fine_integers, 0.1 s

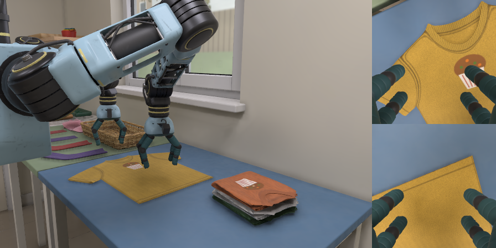R 420 -102 104, 0 0 -100, -91 42 0, 68, tips 19 -42 131, 19 42 131, -19 42 131, -19 -42 131. L 433 203 105, -1 0 -100, 91 -42 -1, 68, tips 19 43 131, 19 -41 132, -19 -41 132, -19 41 132. Base. Camera -115 -761 392, 69 70 -21, 72 -70 1
42003,-10229,10388,16898,-26452,-66,6799,1858,-4228,13110,1857,4192,13132,-1857,4193,13132,-1857,-4195,13132,43251,20299,10456,-26424,-16916,77,6761,1857,4264,13096,1857,-4117,13154,-1857,-4116,13155,-1857,4137,13159,0,0,0

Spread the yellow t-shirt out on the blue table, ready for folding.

41359,-10021,7441,19097,-24959,43,6507,1858,-3938,13122,1857,3762,13145,-1857,3763,13144,-1857,-3765,13144,42683,20556,7483,-24993,-19092,36,6564,1857,3910,13096,1857,-3809,13054,-1857,-3808,13055,-1857,3748,13100,-2,0,-1
